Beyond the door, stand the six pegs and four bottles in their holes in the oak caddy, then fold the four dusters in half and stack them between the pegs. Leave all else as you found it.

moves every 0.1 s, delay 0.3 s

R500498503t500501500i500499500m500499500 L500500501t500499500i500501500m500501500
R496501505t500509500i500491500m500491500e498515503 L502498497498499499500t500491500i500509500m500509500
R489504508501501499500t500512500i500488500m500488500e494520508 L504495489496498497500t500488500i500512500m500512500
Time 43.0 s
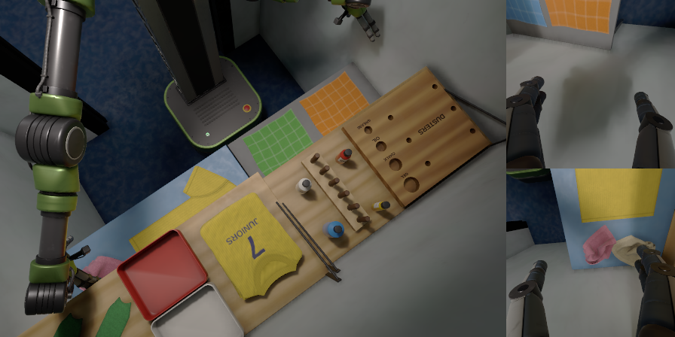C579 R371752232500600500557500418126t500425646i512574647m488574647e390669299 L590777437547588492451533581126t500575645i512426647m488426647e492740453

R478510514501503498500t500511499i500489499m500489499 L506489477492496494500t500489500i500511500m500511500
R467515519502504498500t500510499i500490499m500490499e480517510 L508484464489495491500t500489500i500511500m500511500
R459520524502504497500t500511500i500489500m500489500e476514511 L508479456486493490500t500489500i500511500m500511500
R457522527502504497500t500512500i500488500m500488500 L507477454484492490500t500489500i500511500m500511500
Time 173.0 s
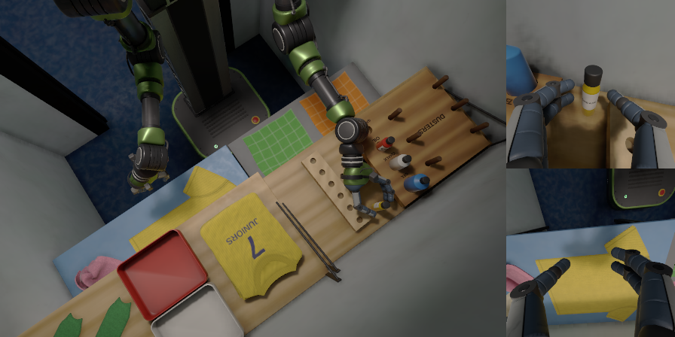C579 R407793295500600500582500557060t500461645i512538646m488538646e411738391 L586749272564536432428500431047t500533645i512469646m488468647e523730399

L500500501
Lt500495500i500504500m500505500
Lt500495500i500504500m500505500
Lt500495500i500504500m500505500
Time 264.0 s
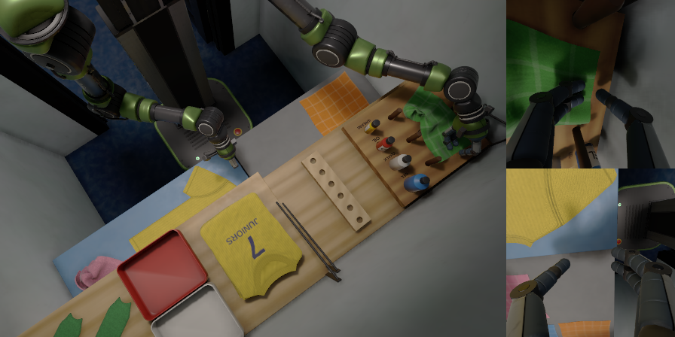C579 R469815324500600500444500583060t500461645i512538647m488538647e375761358 L648748315522592469553462424016t500516645i512483647m488483647e550719384

L474456532497502498500i500501499
L470462537497502499500
L467467541497502499500
L464471544497502499500
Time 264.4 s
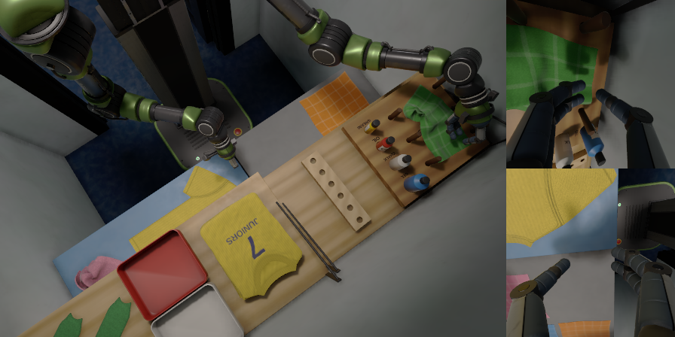C579 R469815324500600500444500583060t500461645i512538647m488538647e374761358 L642734323524591465550458424015t500516645i512485647m488484647e547725388

L462476544497502498500
L460482544497502499500
L457489543497502499500
L455496543498502499500
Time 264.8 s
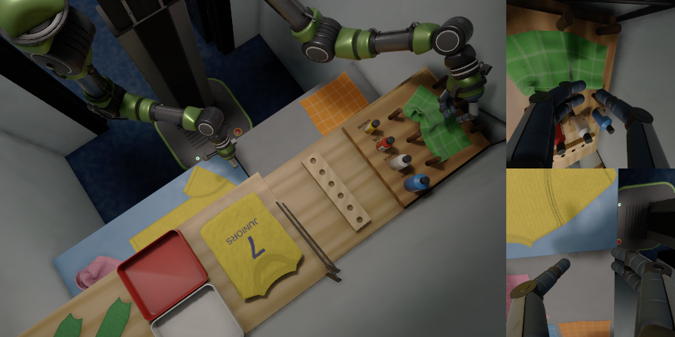C579 R469815324500600500444500583060t500461645i512538647m488538647e375761358 L631724336525589461548454425015t500516645i512485646m488484647e543733395

L453501543498502499500
L453505543498502499500
L452506543498502500500
L452507542498503500500
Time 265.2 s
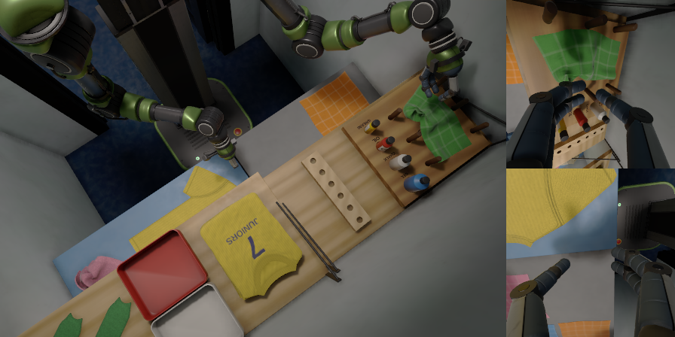C579 R469815324500600500444500583060t500461645i512538647m488538647e375761358 L617722350526587458545450426015t500516645i512485646m488484647e535742403

L451508541
L452511537499502500500
L453516532500502500500
L455522523
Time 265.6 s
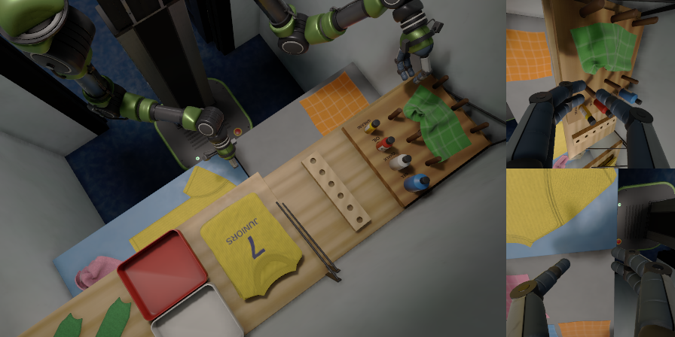C579 R469815324500600500444500583060t500461645i512538647m488538647e375761358 L602724363526586455543448426015t500516645i512485646m488484647e524750411

L456529515502502501500
L458536506503502502500
L459542500504502502500
L460546495504502503500
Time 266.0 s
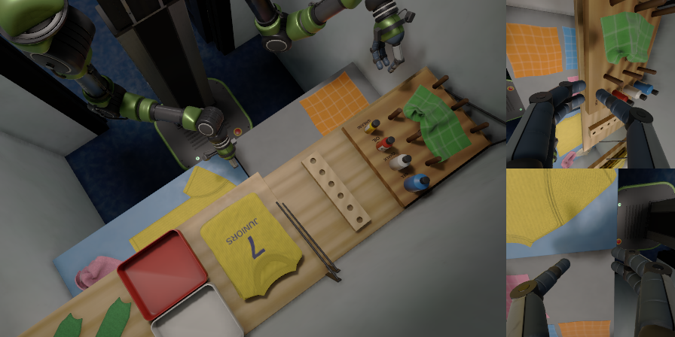C579 R469815324500600500444500583060t500461645i512538647m488538647e375761358 L587731372526585455541448425015t500516645i512485646m488484647e509757416

L461548492505502503500
L461548491505502503500
L461548491505502502500
L461548491504502502500
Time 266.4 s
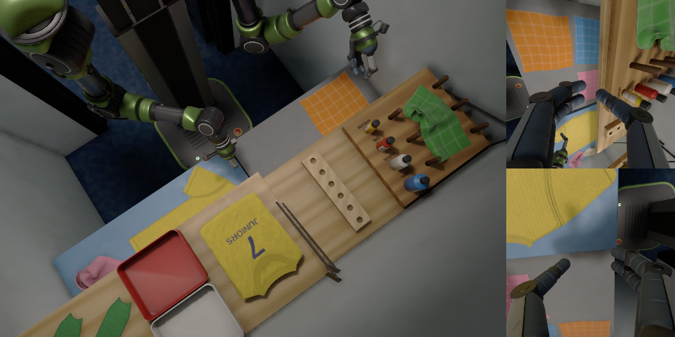C579 R469815324500600500444500583060t500461645i512538647m488538647e375761358 L574745371522588458541453422015t500516645i512485646m488484647e490761417

L461548491504502502500
L462548489504502502500
L464549487504502502500
L467549483504502502500
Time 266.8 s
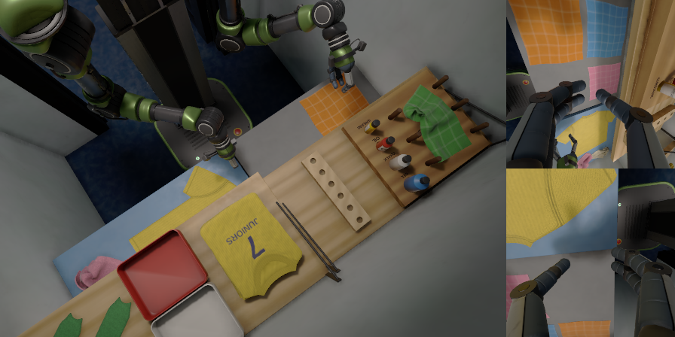C579 R469815324500600500444500583060t500461645i512538647m488538647e375761358 L562762368519591463541458419015t500516645i512485646m488484647e471762420

L469549480504502502500
L472549476504502502500
L473549474504502502500
L474550472504502502500
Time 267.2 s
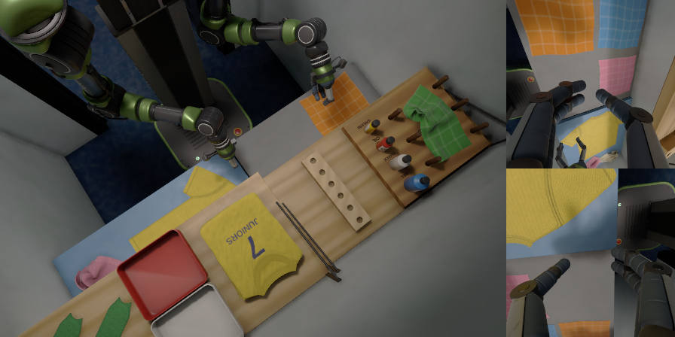C579 R469815324500600500444500583060t500461645i512538647m488538647e375761358 L551778362516593467540463416015t500516645i512485646m488484647e459760426

L475549471
L476548470503502501500
L479546468503502501500
L484543465503502501500
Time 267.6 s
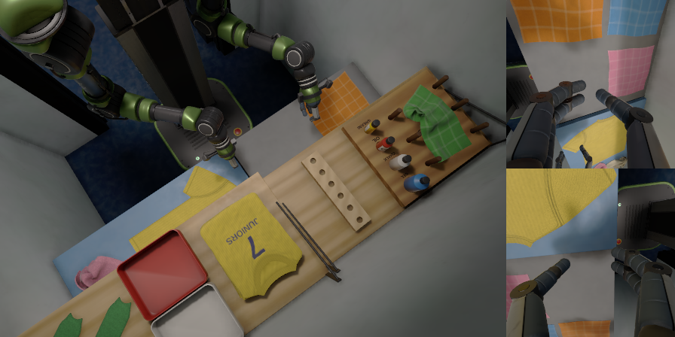C579 R469815324500600500444500583060t500461645i512538647m488538647e375761358 L542795353513595471539468414015t500516645i512485646m488484647e457758433

L491539461
L498535456501501501500
L504531451501501501500
L508527448501502501500
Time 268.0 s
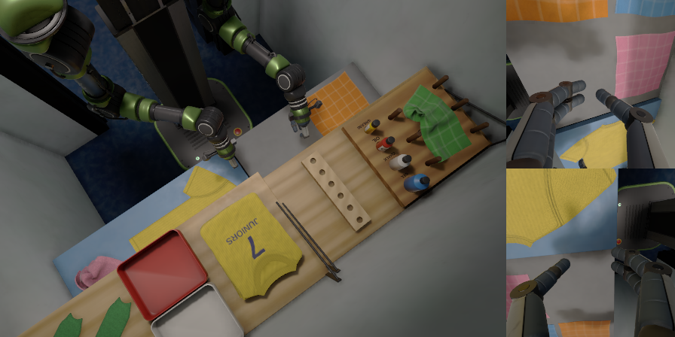C579 R469815324500600500444500583060t500461645i512538647m488538647e375761358 L537809342511596474538472412015t500516645i512485646m488484647e464760434

L510524448
L510519456
L508514467
L504507481500500500500
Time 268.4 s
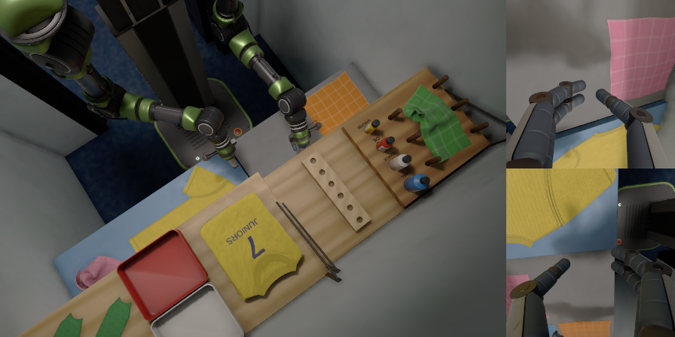C579 R469815324500600500444500583060t500461645i512538647m488538647e375761358 L539820325510596476536474411015t500516645i512485646m488484647e475762423

hold
L500500498
hold
hold
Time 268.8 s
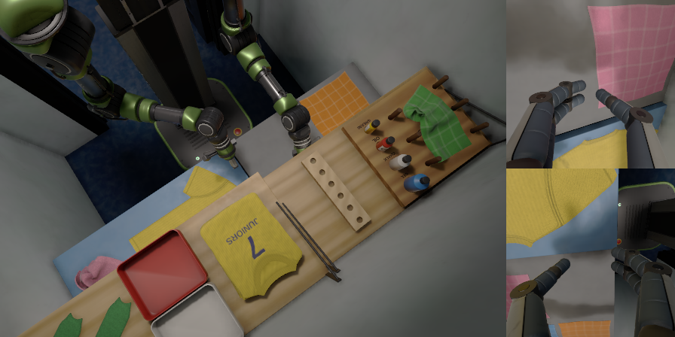C579 R469815324500600500444500583060t500461645i512538647m488538647e375761358 L541823317510597476536474410015t500516645i512485646m488484647e480762416

hold
hold
hold
L500500501
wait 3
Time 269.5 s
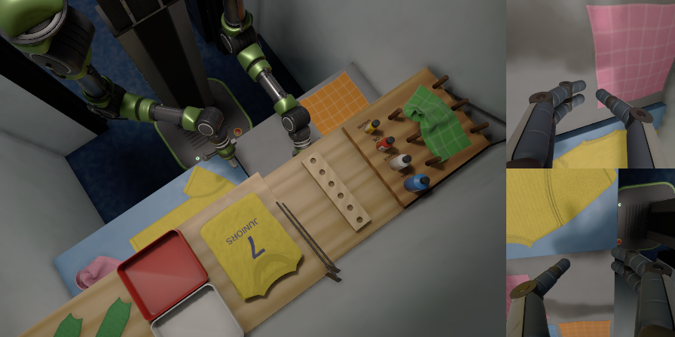C579 R469815324500600500444500583060t500461645i512538647m488538647e375761358 L541823317510597476536474411015t500516645i512485646m488484647e480762416

L502503496
L505509491
L509516484
L512523479
L515525475
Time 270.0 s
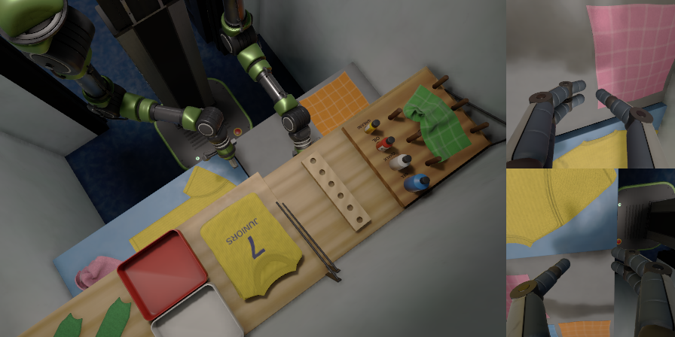C579 R469815324500600500444500583060t500461645i512538647m488538647e375761358 L542824316510597476536474411015t500516645i512485646m488484647e481762415

L516526474
L516525474
L515524476
L512522482
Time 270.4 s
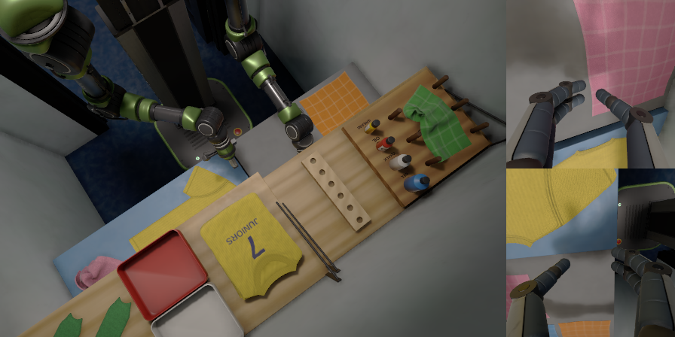C579 R469815324500600500444500583060t500461645i512538647m488538647e375761358 L546832309510597476536474410015t500516645i512485646m488484647e488761406

L508519489
L504512495
L501506499
hold
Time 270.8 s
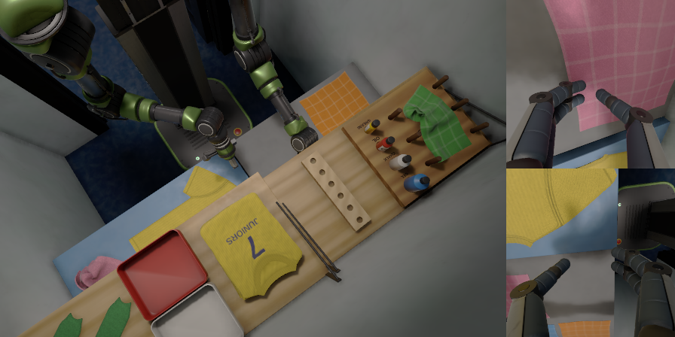C579 R469815324500600500444500583060t500461645i512538647m488538647e375761358 L551840301510597476536474410015t500516645i512485646m488484647e494758396

hold
hold
hold
hold
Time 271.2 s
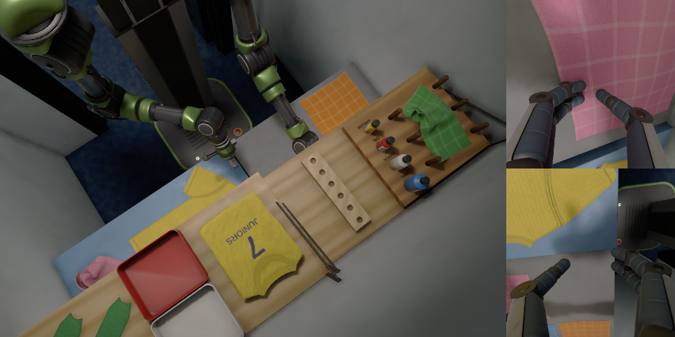C579 R469815324500600500444500583060t500461645i512538647m488538647e375761358 L552842301510597476536474410015t500516645i512485646m488484647e495758395

L499501500
L499502500
L499503500
L500503500
L500503501m500501500
hold
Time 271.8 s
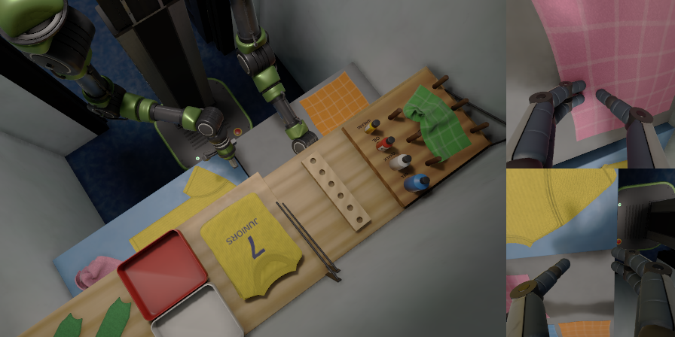C579 R469815324500600500444500583060t500461645i512538647m488538647e375761358 L551843301510597476536474411014t500516645i512485646m488484647e495758395

L500502500
L500501500i500500501
hold
hold
hold
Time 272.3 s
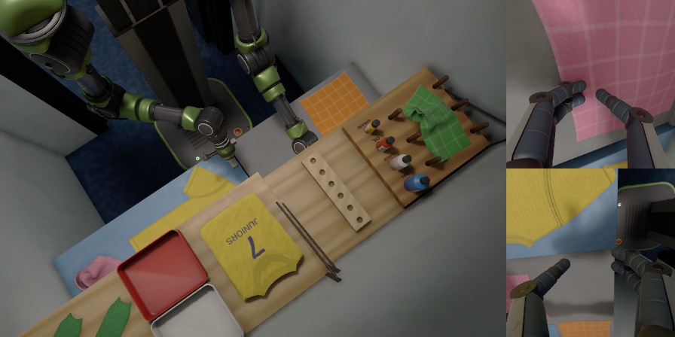C579 R469815324500600500444500583060t500461645i512538647m488538647e375761358 L551843301510597476536474410014t500516645i512485646m488485646e495757394

L498501502
L496501506
L491501513i500499501m500500501
L486501520
L482501526i500497501m500498501
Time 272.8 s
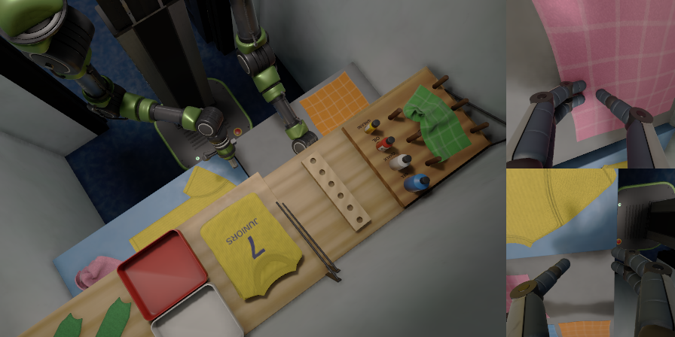C579 R469815324500600500444500583060t500461645i512538647m488538647e375761358 L551843301510597476536474410013t500516645i512486646m488486646e495758395

L480502528i500496501m500496501
L480502529
L480502529i500495501
L480502529
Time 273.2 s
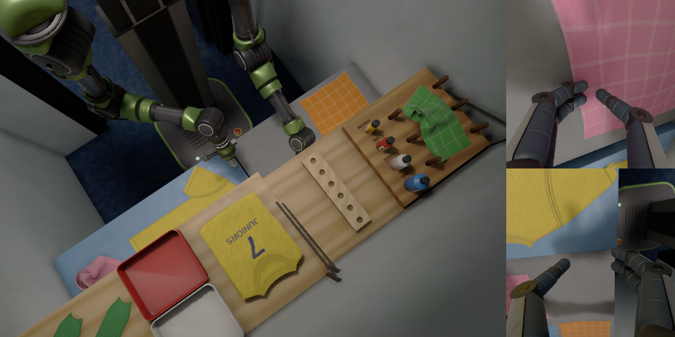C579 R469815324500600500444500583060t500461645i512538647m488538647e375761358 L548843306510596476536474411012t500516645i512487646m488487646e490760403

L480503528
L480503528m500496501
L480503529i500495502
L480503529m500495502
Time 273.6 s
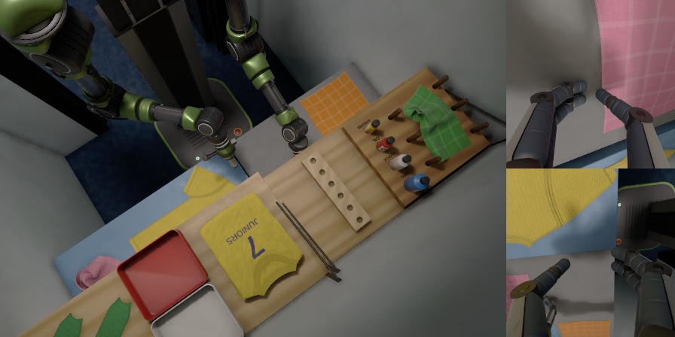C579 R469815324500600500444500583060t500461645i512538647m488538647e375761358 L541844315510596475536474411012t500516645i512486646m488487646e483762412

L480503530m500494502
L480503529i500494502
L480503530i500493502m500493502
L480503530i500493503
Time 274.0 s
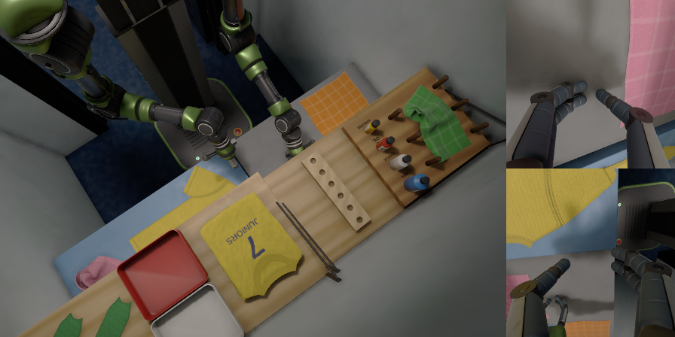C579 R469815324500600500444500583060t500461645i512538647m488538647e375761358 L535844324510596475536473411012t500516645i512487646m488487646e478762420

L479503530i500492503m500492503
L479503530
L479503530i500491503m500492503
L479504530m500492503
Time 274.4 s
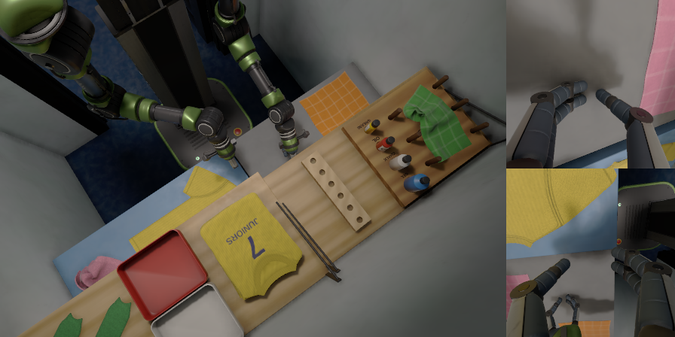C579 R469815324500600500444500583060t500461645i512538647m488538647e375761358 L530844332510596475536473411012t500516645i512487646m488487646e472761429

L479504530i500491503
L479504530m500491503
L479503530i500490503
L479503530
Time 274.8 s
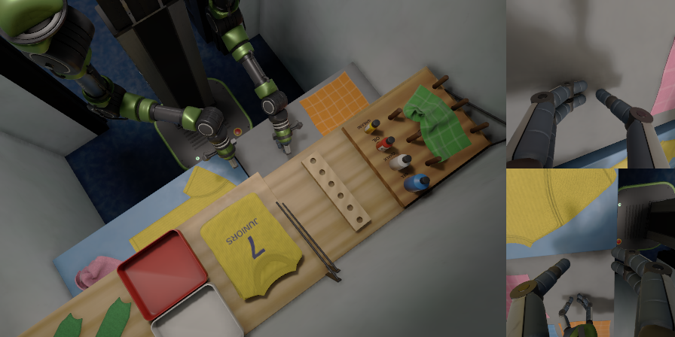C579 R469815324500600500444500583060t500461645i512538647m488538647e375761358 L523844341510596475536473411012t500516645i512487646m488487646e466759437

L479503530501501500500m500490503
L481504527i500490503
L484503523
L488503517i500490503m500490503
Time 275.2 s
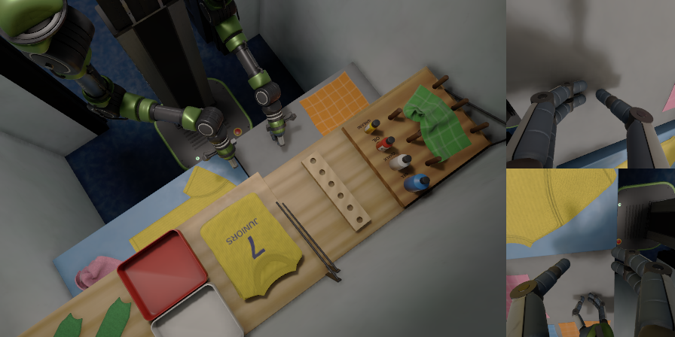C579 R469815324500600500444500583060t500461645i512538647m488538647e375761358 L517844350510596475536473411013t500516645i512486646m488486646e461757445

L492503511
hold
L497504504
hold
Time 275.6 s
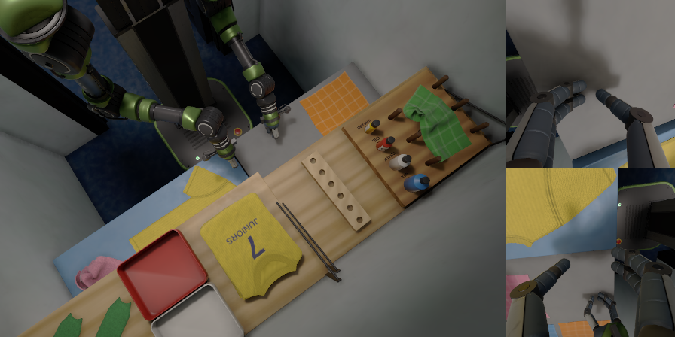C579 R469815324500600500444500583060t500461645i512538647m488538647e375761358 L513843356511596475535473410014t500516645i512485647m488485647e458754449

hold
L501499498t500504500i500486502m500485502
L505493492t500513500i500475501m500475501
L513488482t500513500i500472500m500472500
L519486474i500478499m500477499
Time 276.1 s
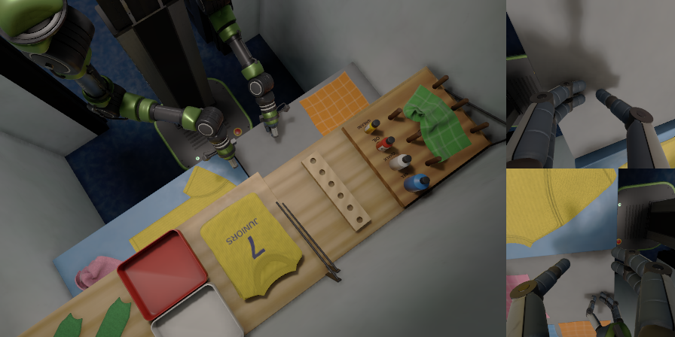C579 R469815324500600500444500583060t500461645i512538647m488538647e375761358 L513843357510596475535473410014t500516645i512485647m488485647e458754449

L525489466i500493499m500494499
L527493462501500500500i500508499m500509499
L528497460i500512500m500513500
L528498459501500501500i500510500
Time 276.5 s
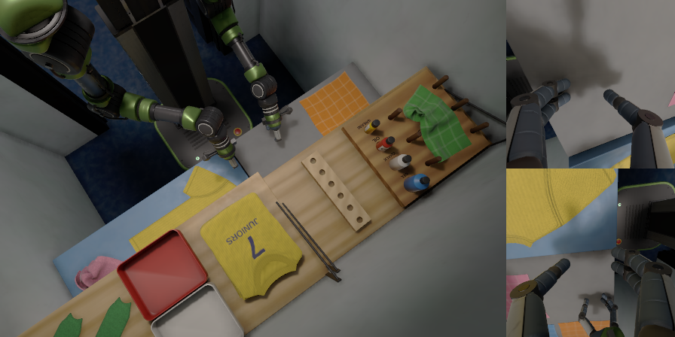C579 R469815324500600500444500583060t500461645i512538647m488538647e375761358 L517840351510597476535474410054t500529645i512458647m488458647e461757444

L528498459i500506500m500505500
L528498459
L528498459501501500500
L528499460
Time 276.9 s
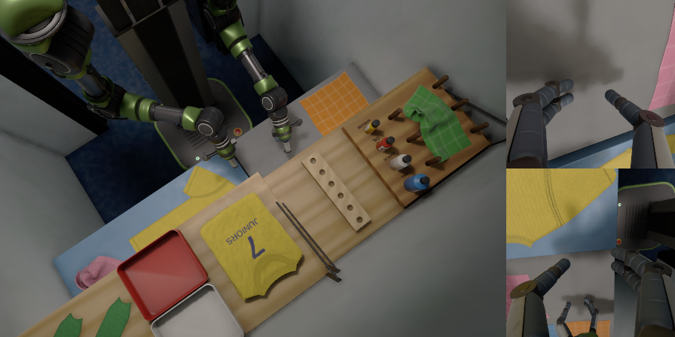C579 R469815324500600500444500583060t500461645i512538647m488538647e375761358 L526839338509597477536475410044t500530645i512469647m488469647e470761432

L528499460502501500500
L528500460502500501500
L528502459504500502500
L527504460506500502500
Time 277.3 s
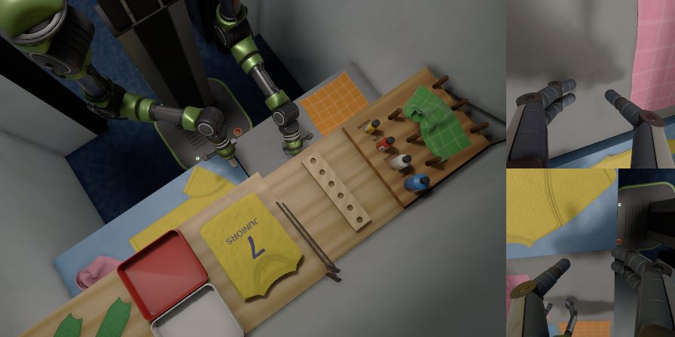C579 R469815324500600500444500583060t500461645i512538647m488538647e375761358 L536839324509597478535476409042t500530645i512471647m488470647e479762418

L525506463508500503500
L521507469509500503500
L516508477510500504500
L511508483511500504500
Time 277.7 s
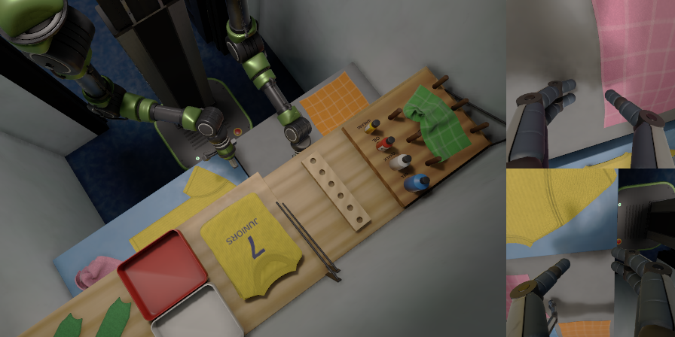C579 R469815324500600500444500583060t500461645i512538647m488538647e375761358 L545840311506598483535482408042t500530645i512471647m488470647e490760402

L507507489510500504500
L504505493509500503500
L502503496
hold
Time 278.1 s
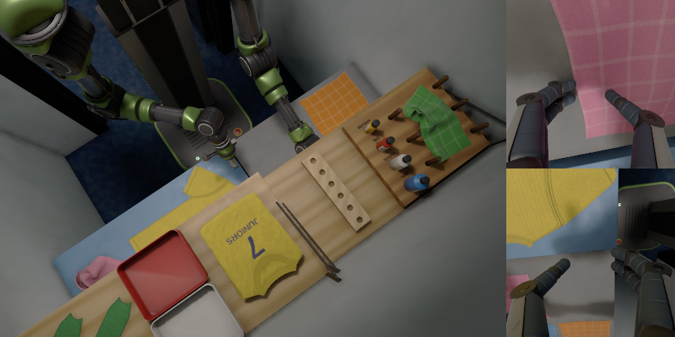C579 R469815324500600500444500583060t500461645i512538647m488538647e375761358 L551843303502600494536494407042t500530645i512471647m488470647e499755388

Li500503500
hold
Li500505500
Lt500501501
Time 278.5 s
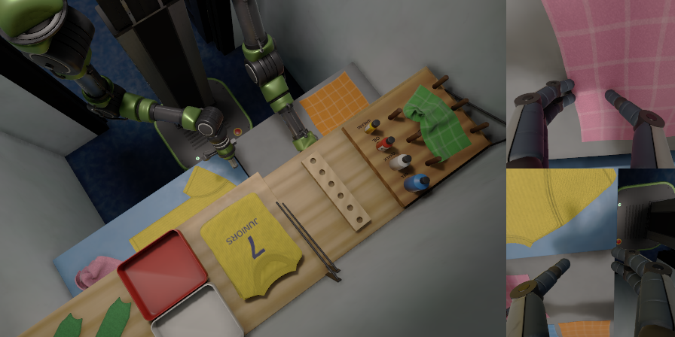C579 R469815324500600500444500583060t500461645i512538647m488538647e375761358 L551844302499600501536501407043t500529645i512468647m488470647e502752383

Li500506500
Li500506499
L500502501i500506499
Lt500502501i500506499
hold
Lt500504501
L499503501i500501500
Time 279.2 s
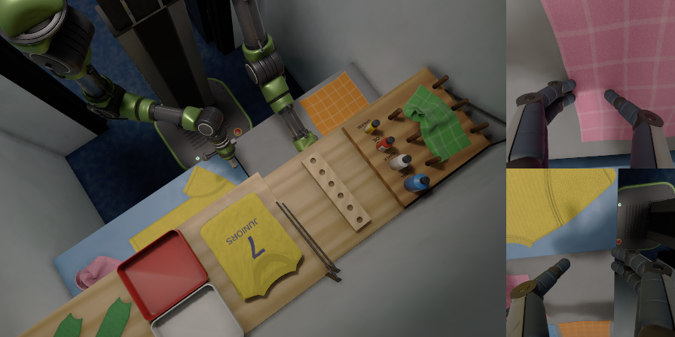C579 R469815324500600500444500583060t500461645i512538647m488538647e375761358 L552844302500600501536501407040t500528645i512472646m488470647e502752383

Lt500504500i500499500
Lt500505500
Li500498500
Lt500505501
L500502501t500505501i500497501m500501500
hold
Lt500506501i500496501
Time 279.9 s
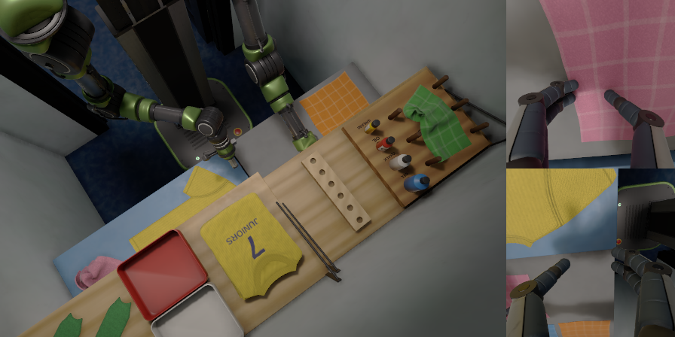C579 R469815324500600500444500583060t500461645i512538647m488538647e375761358 L552844302500600501536501407039t500529645i512474646m488471647e502752383

hold
Lt500506502i500495501
Lt500500501i500502501m500505500
Lt500497501i500504501
Lt500496500m500505500
Lt500495500i500505500m500505500
Lt500494500i500501500m500505500
Lt500495500m500506500
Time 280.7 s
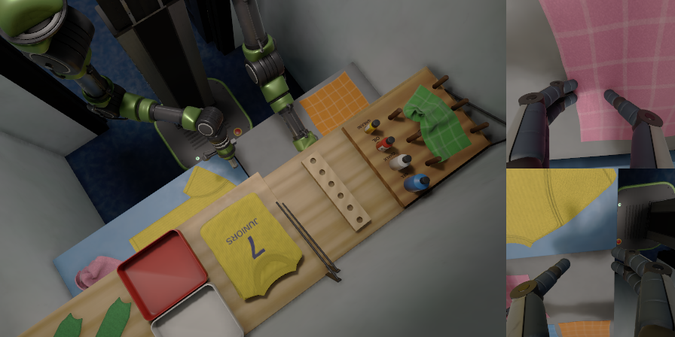C579 R469815324500600500444500583060t500461645i512538647m488538647e375761358 L552844302500600501536501407036t500527646i512474647m488474647e502752383

L499502501t500494500
Lt500494500m500502500
Lt500494500m500502499
Lt500494500
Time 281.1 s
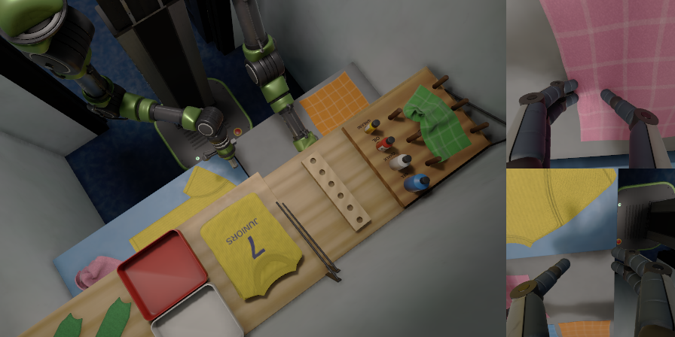C579 R469815324500600500444500583060t500461645i512538647m488538647e375761358 L552844302500600501536501407031t500522646i512474647m488475647e502752383

Lt500493499
Lt500493499
L498503503t500493499
L498503503t500493499
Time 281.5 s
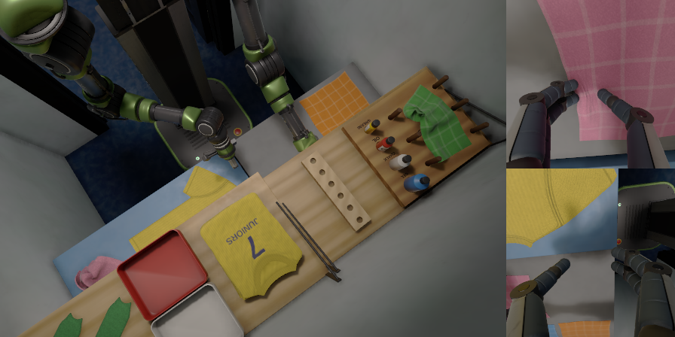C579 R469815324500600500444500583060t500461645i512538647m488538647e375761358 L552844301500600500536500407026t500518646i512474647m488476647e502752383

L498504503t500494500
Lt500494499
L498504503t500493499
Lt500493499
Lt500493499
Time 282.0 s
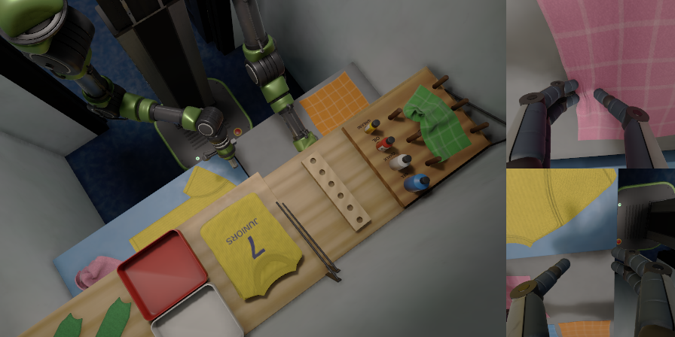C579 R469815324500600500444500583060t500461645i512538647m488538647e375761358 L552844301500600500536500407020t500512646i512474647m488477647e502752383

L498504504t500493499i500501500
Lt500492499
Lt500492499
Lt500493496i500505499m500504499
Lt500488494i500509498m500509498
